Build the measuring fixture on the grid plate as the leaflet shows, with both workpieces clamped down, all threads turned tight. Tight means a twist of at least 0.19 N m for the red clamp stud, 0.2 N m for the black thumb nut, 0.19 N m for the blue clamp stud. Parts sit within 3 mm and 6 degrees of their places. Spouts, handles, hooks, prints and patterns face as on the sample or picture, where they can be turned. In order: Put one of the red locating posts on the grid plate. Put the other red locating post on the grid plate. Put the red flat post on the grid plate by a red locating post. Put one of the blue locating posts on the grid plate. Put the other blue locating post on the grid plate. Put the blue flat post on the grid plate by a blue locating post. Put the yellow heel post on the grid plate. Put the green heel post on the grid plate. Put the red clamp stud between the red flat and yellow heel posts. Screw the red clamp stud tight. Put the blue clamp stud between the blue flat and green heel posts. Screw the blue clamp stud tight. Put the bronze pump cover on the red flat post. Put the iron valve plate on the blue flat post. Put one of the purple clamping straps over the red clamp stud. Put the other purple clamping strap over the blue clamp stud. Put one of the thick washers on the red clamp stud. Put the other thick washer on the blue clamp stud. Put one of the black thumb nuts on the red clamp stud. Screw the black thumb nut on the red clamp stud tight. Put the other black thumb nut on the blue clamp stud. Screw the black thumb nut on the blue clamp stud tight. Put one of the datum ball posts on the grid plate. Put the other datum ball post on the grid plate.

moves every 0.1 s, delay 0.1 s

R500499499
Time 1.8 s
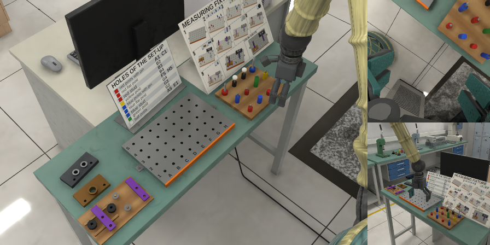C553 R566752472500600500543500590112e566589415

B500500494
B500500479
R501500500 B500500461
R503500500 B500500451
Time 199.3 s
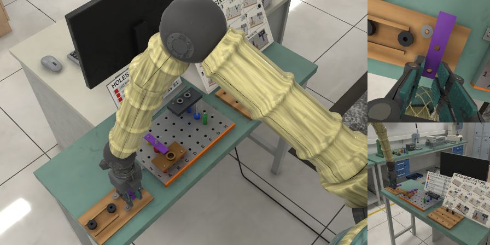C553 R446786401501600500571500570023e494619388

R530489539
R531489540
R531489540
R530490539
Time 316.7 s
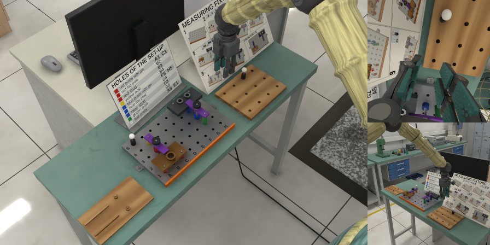C553 R526771520500600500564500424033e559633436

R540507529500494499500
R534511526501495500500
R526513520501496500500
R514513510
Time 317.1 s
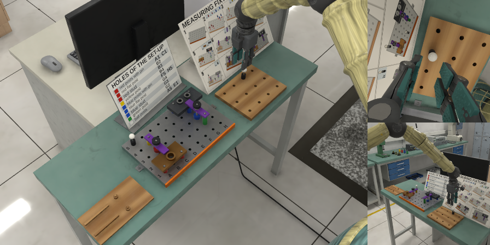C553 R542775532501600500571500429033e571639444

R505512503
R501506500
R500501499
hold
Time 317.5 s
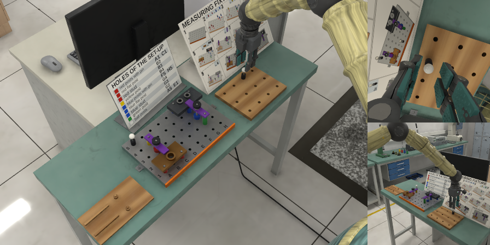C553 R545779534501600500571500430033e573644446

R498499499
R498501499
R499505498
R500510498
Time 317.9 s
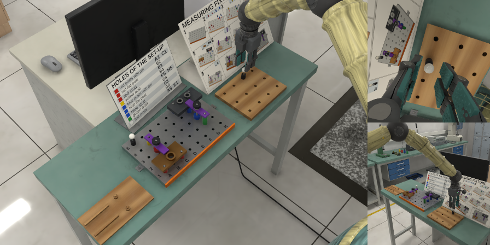C553 R544780534501600501571500430033e573644446

R500518499e502514506
R499523499
R499526499
R499524499
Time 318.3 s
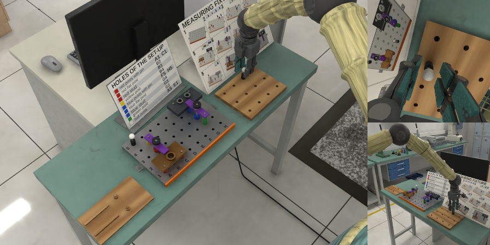C553 R544789533501600500571499430033e573649448

R500517499
R500509499500499501500
R500504499
R500501499500500500500
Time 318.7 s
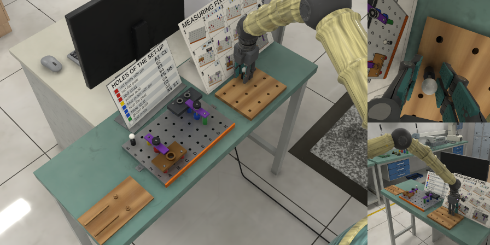C553 R544796533501600500572500431033e572655450

hold
R500499499500500500466
hold
R500499500
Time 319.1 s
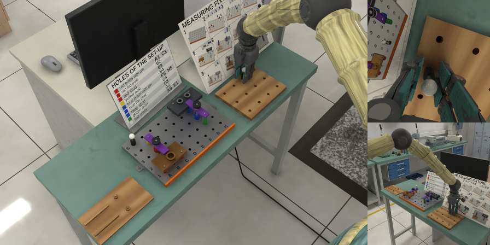C553 R544796533501600500572500430017e572656450

hold
R499498499
R500491499
R499483498
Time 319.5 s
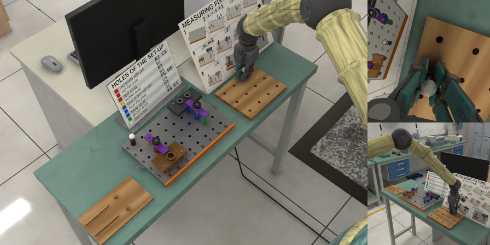C553 R544795533501600500572500430013e572656450

R496474494
R492468488
R486470476
R479476465
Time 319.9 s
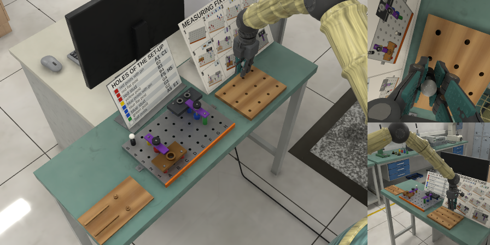C553 R542784530500600500572500430013e572647447

R475482459
R475486457
R475489457
R474490457499501500500e484477480
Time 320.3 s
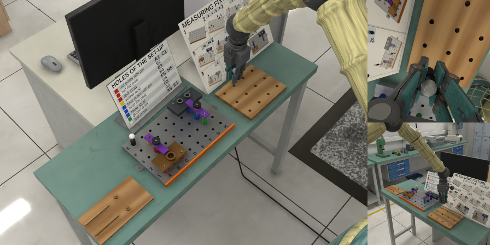C553 R531777512501600501572500430013e565632438

R474492456
R473493456
R473495456
R473495456
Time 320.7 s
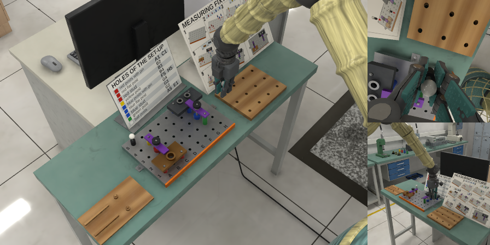C553 R520774493501600501571500430013e556623428

R474497455
R474498456
R474501457
R475505458e481495480
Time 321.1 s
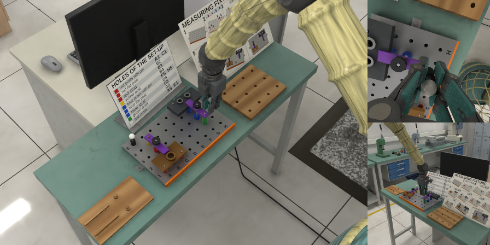C553 R508773474501600501571500430013e546617417

R476511460
R480518466
R486527477
R494533488
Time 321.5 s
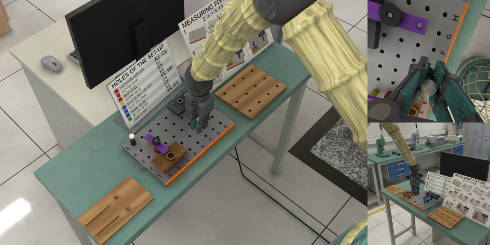C553 R498779458501600500571500430013e536617409

R498527496500501501500
R500517499
R500507499
R500501499
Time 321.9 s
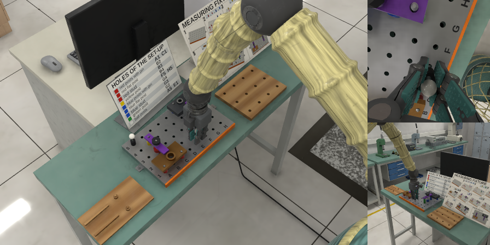C553 R497790456500600500571500429013e531625412

hold
hold
R501502501500499500500
R501504501
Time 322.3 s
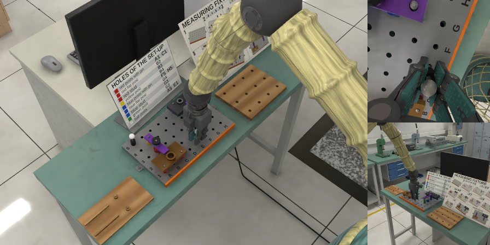C553 R497790456500600500571500429013e531626412

R501506500
R500507499
R500510499
R500512500
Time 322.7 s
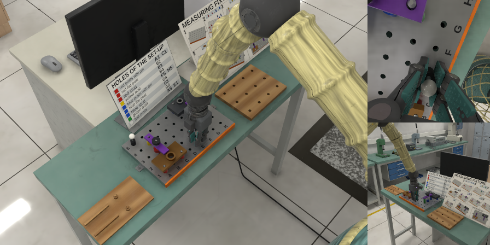C553 R497793456500600500571500430013e531628413

R500509500
hold
hold
R499501500
R499500500500500500515
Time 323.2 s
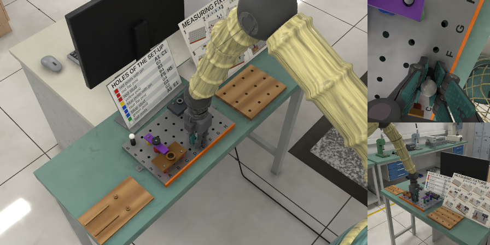C553 R497795456500600500571500430013e530630414

hold
hold
hold
R501498500
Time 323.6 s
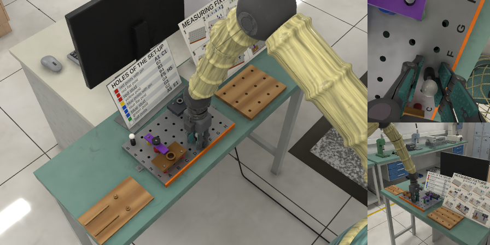C553 R497795456501600500571500430028e530630414

R500492499
R500484499
R500468500
R500456499e513467486
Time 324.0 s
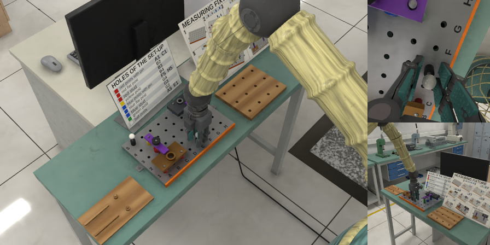C553 R497790456500600500571500430028e531627413

R501451496e515464483
R504456492e514466481
R508462483e514467478
R512470474500500499540e512470477
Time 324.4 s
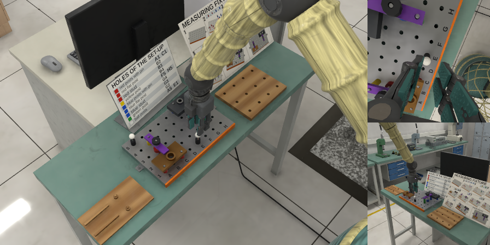C553 R499770453500600501571501430028e537612405

R511480477500500499540e508478482
R507488485499500500540e505487489
R503496493499500500500e502495496
Re501499499
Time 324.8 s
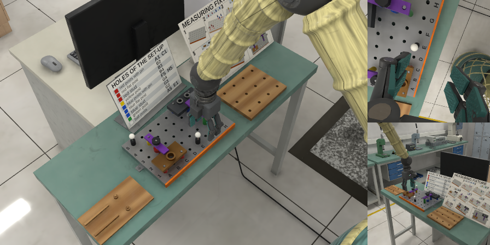C553 R503762445500600501571500430069e541602397

hold
hold
hold
hold
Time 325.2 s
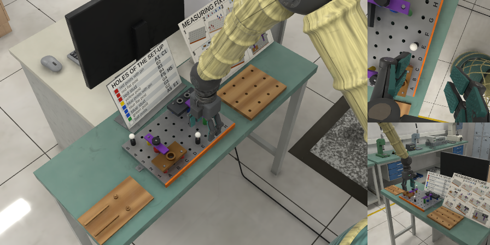C553 R503762445500600500571500430069e541601397

hold
hold
hold
hold
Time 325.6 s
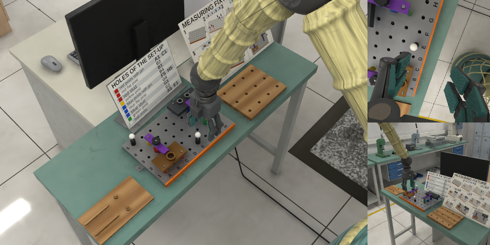C553 R503762445500600500571500430069e541602397

hold
hold
hold
hold
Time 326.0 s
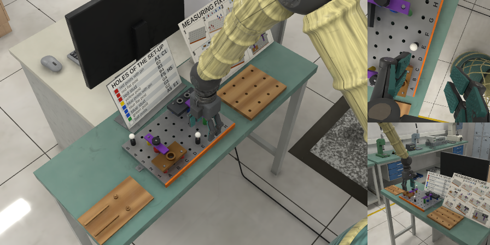C553 R503762445500600500571500430069e541602397

done
